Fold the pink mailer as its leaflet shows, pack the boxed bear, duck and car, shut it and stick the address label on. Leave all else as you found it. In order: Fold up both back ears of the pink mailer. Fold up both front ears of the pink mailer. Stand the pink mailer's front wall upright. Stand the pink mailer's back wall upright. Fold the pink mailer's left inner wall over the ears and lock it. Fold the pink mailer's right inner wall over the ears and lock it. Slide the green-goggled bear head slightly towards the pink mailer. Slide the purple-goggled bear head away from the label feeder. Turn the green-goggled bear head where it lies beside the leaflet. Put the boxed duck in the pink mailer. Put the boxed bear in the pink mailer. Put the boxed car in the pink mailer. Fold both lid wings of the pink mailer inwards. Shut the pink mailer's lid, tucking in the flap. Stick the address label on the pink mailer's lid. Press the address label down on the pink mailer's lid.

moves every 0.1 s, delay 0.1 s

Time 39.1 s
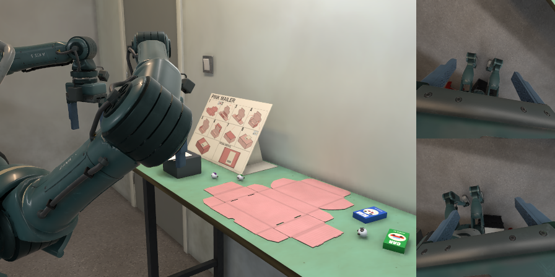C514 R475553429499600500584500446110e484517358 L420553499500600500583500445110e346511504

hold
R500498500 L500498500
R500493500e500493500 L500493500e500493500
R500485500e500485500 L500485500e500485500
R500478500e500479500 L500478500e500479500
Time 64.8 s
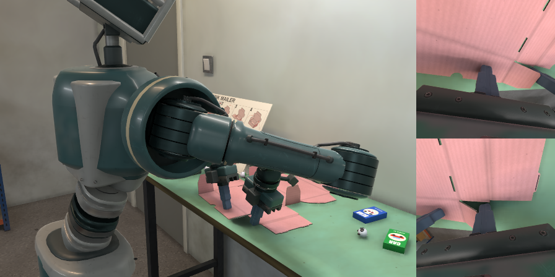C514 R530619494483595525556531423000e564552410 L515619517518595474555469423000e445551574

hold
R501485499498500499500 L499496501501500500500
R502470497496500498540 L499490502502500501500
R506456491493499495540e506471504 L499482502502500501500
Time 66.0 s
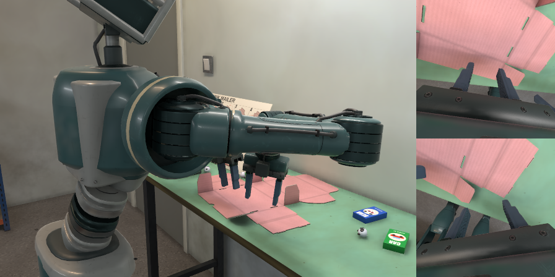C514 R535599487492599506596510474074e566537413 L518603524515599496557488419050e452539574

R503500496499468496500 L511494516512499498500
R502500496499468496500 L510497516510499499500
R503500496499468496500 L509501517508500499500
R503500496499468496500e500494503 L508507518
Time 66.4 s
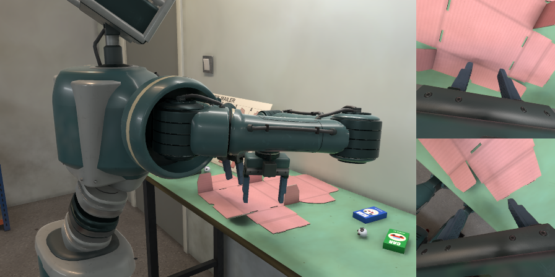C514 R536599485495600502598504520085e566536414 L522601531516598511558499419050e456537573

R502499496499469496500e500494503 L505512517
R501499497499473497500e500496502 L503513515
R501500498500480498500 L502511511
R501500499500489499500
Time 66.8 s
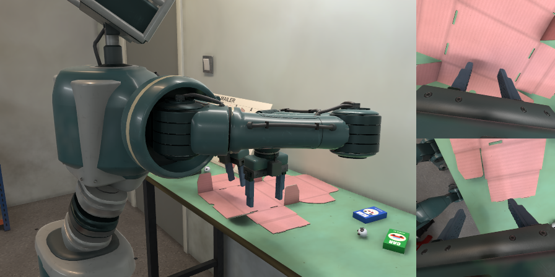C514 R537599484499600500583500556085e566534414 L524606537517598512558500418050e454538573

L500502502
hold
hold
R504501496500511500460 L498508516500506501500
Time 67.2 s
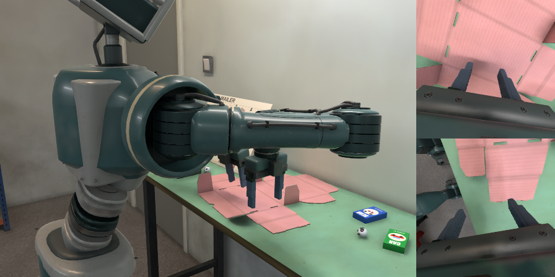C514 R537599484500600500581500559085e566534414 L524607538517598512558500418050e454538573

R507503491500522500460 L497516532499511502500
R508504489500527500460 L496525536499512502500
R507504489500527500460e500500487 L497528527499510502500
R507504489500527500460e500499487 L499526515
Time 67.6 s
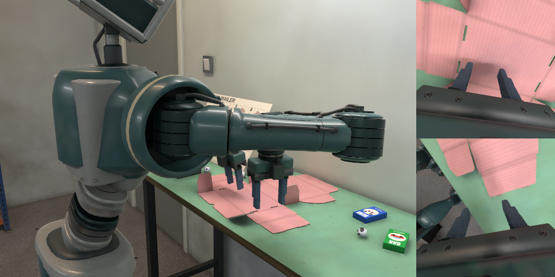C514 R540601480500600500596500528054e566535409 L522616550515599508545500410050e448542576

R508504489500527500460 L500519504
R508503490500527500460 L502510495500499499500
R507504490500527500463 L504507488500498500500e509502496
R508505490500527500500 L506507479500496501500e516502493
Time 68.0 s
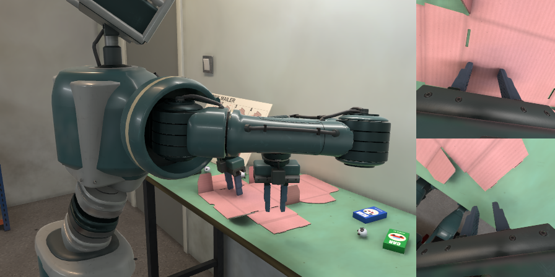C514 R543602476500600500599500488018e566536404 L523619550516598508545500411050e449544575

R509505489500527500500 L508507473500494501500e519504491
R509504489500527500500 L508507471500494500500
R508503490500527500500 L508507472500494500500
R508504490500527500500 L508507471500494501500
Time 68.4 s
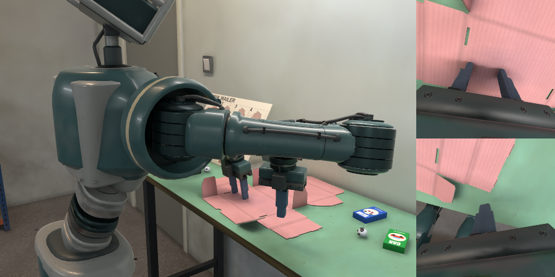C514 R546604471500600500587500451000e565537399 L527619540516598509552500414050e456545571

R508504490500527500500 L508507471500494501500
R508504490500526500500 L507507476500495501500
R507503490500525500500e498498489 L504507482500496501500
R505502494500516500500 L502507489e508502494
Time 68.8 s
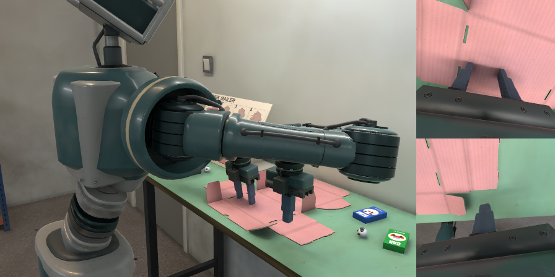C514 R549605467501600500563500422000e564538394 L531619531515598510557500418050e463547567

R502501498
L499507498
hold
R500502501
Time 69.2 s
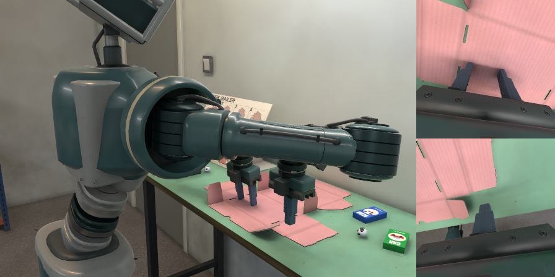C514 R550605466501600500558500419000e564537393 L531619530515598510558500418050e464546567

R494510504500502500500
R488520508500504501500
R486526511501503501500
R489526511504502502500
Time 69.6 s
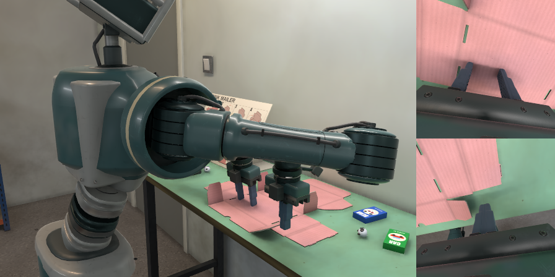C514 R546612469500600501555501417000e565541397 L531619530515598510558500418050e464546567

R492516511507501504500
R494504511509500506500
R493493513513500508500
R492488514515500509500
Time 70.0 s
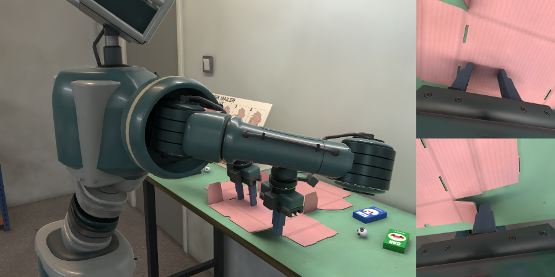C514 R542615473492599513554516417000e564544394 L531619530515598510558500418050e464546567

R490486517516500509500
R488488521514500508500
R486492524510500506500
R485495526506500504500
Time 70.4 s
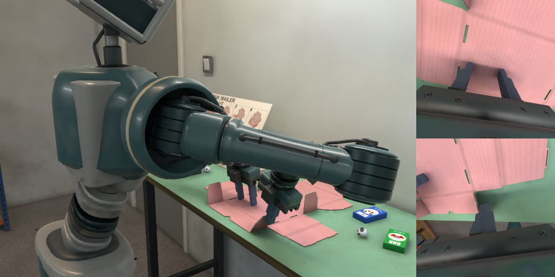C514 R537610481480593532551537422000e563546391 L531619530515598510558500418050e464546567

R484501527
R485506526500500500500
R487511523497500498500
R489515520495500497500e503504535 L499505499
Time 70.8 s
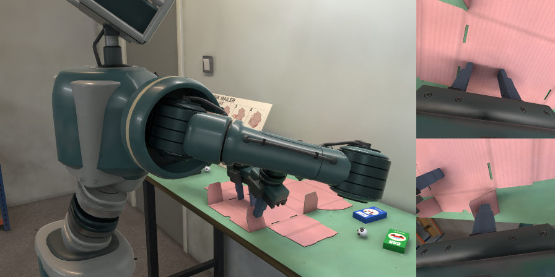C514 R530612491480593532551538422000e564549403 L531619530514598510558500418050e464546567

R491520515494500497500 L499497499
R494520511496500497500 L497488501498500501460
R497513505498500498500 L489482511492501501460
R499506501 L478482521485503502460
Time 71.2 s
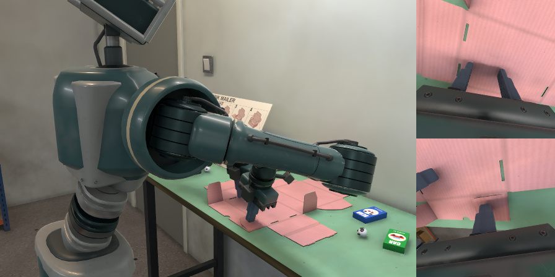C514 R528618496484595527552531421000e564551413 L529615531513599506557497418041e461545569

L471486527481504502460
L468488526480504500500
L466493520482503497500e443499518
L464497512485501494500e443499513
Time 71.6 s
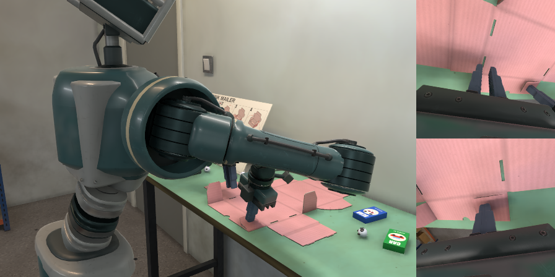C514 R528618497484595527552531420000e564551413 L516610541514597478553474419005e438544578

L463501496490500494500
L468502480494500496500
L488500471496500498500
L508498470496500499500
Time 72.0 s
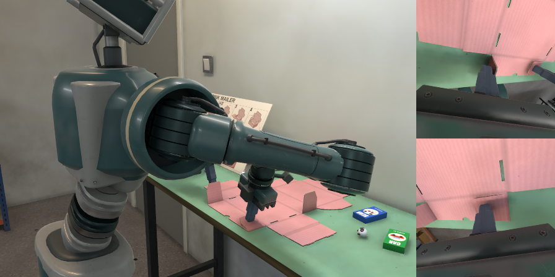C514 R528618497484595527552531420000e564551413 L504610535521592468550462422000e423545579

L517501471
L516506475501500501500
L514511478504500502500
L513515481505500503500
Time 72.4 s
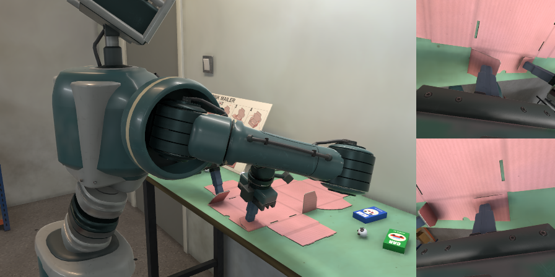C514 R528618497484595527552531420000e564551413 L510612524520593468550463422000e435548578

L510519485505500503500e527505492
L507520490504500503500
L503514495503500501500
L501507498
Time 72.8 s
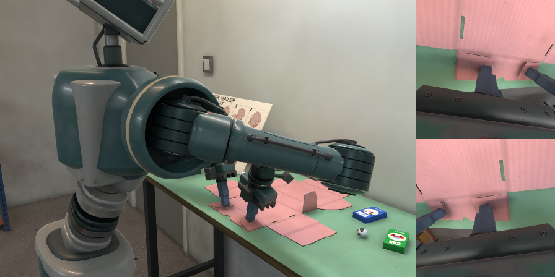C514 R528618496484595527552531420000e564551413 L514617520517595474552469420000e443550575

hold
hold
R500491500498500500500 L500501500500500501500
R501475498495500499540 L499495502500501502500
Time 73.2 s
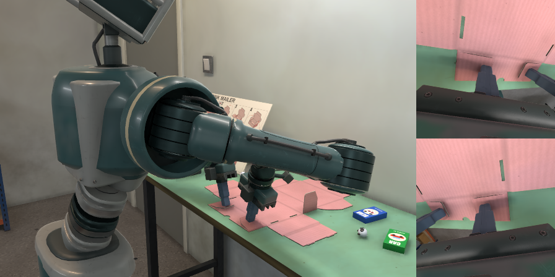C514 R528617496484595525552530420000e564551413 L514617520517595475552470420000e444549575

R505457494493499496540 L499486504501501502500
R507452487491497494540 L499479507503501501500
R506466489493486494540 L500477508503500501500
R504486493496474495540 L503478510504500502540
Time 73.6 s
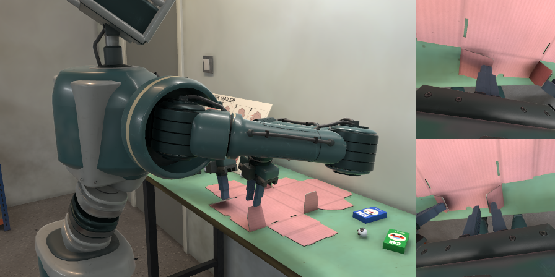C514 R530600492490598514560517422030e566540415 L513610522514596478552474418000e444546576

R502498496498468496540e501491504 L506482511507500501540
R501500495499468496540 L508486512510500499540
R501499496499468496537 L510489513512499498537
R502499496499467496500 L512491514512499498500
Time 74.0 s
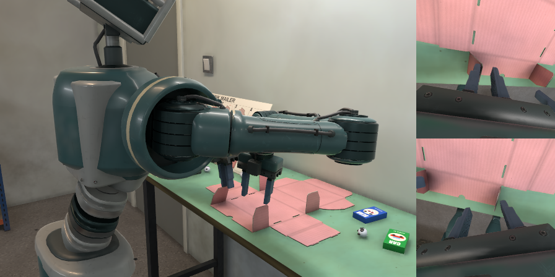C514 R531599491491599508590512457066e566538417 L516604527514599491552484416031e447541576

R503500496499467496500 L512493515512499498500
R502500495499468496500 L511494515512499498500e512489496
R502500495499468496500 L511497516510499498500e509490497
R502500496498468496500 L511501517508500498500
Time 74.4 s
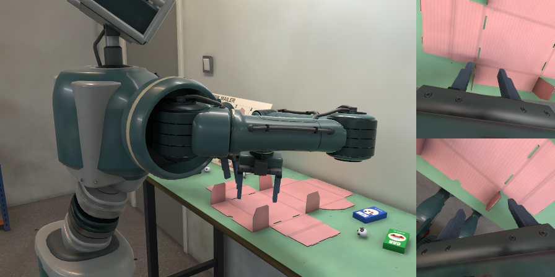C514 R532599489494600504600506503085e566537418 L521601534517598507553497415050e452537574

R502500496498468496500 L509507518
R502500496499469496500e500494502 L506512517502500500500
R502500496499473497500e500492502 L504513514
R502500498500480497500e500495501 L503511511
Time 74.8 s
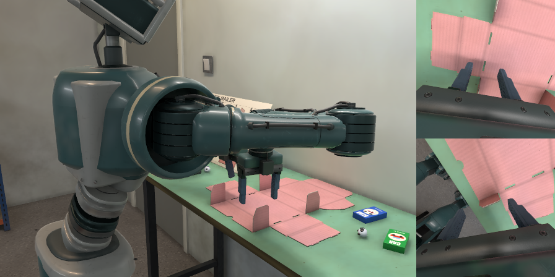C514 R533599487499600500589501545085e566534419 L524605540517598511553500415050e452538574

R501500499500489498500 L501507506
hold
hold
L500500500
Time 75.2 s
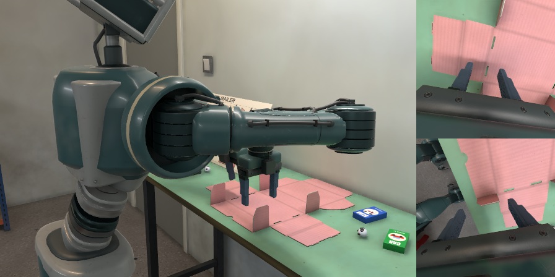C514 R533599487500600501584499554085e566534419 L524607542517598511553500415050e452538574

R500503500 L500503500
R502515499 L501519497501499497500
R505528497500499500500 L501535493502499496500
R507535496 L501539494502499497500
R507533497 L501530498
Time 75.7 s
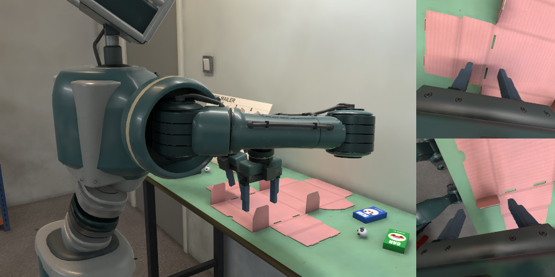C514 R535607486500600500584500554085e565539418 L524616540520597513554500416050e453545573

R509518501 L500516500
R512502506 L498513500
R514489509
R514484509
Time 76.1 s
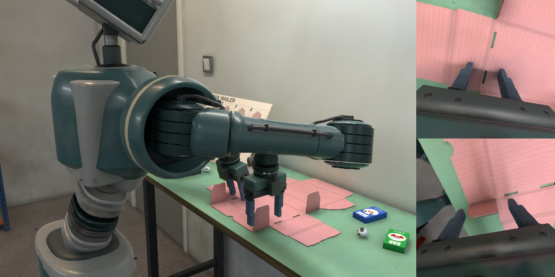C514 R538612487500600501584499554085e565540418 L525619540522596514554500416050e453546573

R516483510
R520485512500500500500
R523488514
R524493514e500492507
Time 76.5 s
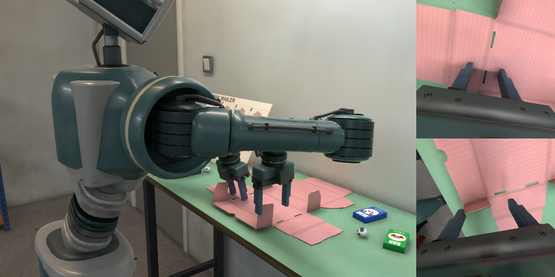C514 R545606491500600500584500555085e565537420 L525619540523596515555500417050e453546573

R525498514501500497500 L497513500
R527503515502500495500 L497511500499501502478
R527510514503501494500 L497503500e499496501
R525516512503501494500 L497494500499501502460
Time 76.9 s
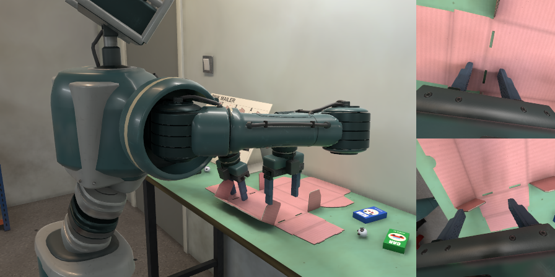C514 R553602497501600502583499555085e565535423 L525619540523596515555500416044e453546573

R516518506 L500493500500501501461
R507517500501500496500
L501499500
R501516496500500496500
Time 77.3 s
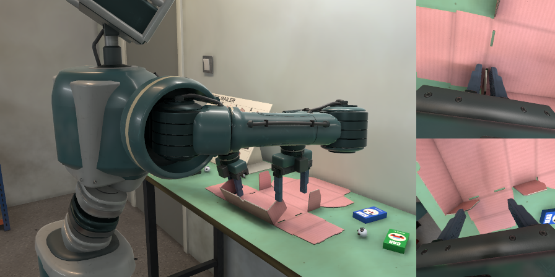C514 R558602501503600504584496554085e565535424 L524617540522597514554500416008e453544573

hold
hold
hold
hold
hold
